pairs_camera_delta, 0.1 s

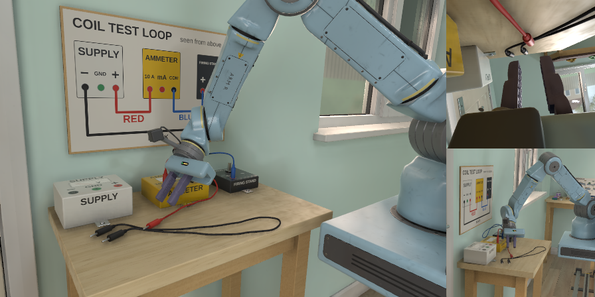R -120 95 612, -44 79 -43, 81 14 -56, 21. Camera 264, 4 -98 -19

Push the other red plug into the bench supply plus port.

position x=-2 y=+3 z=-2
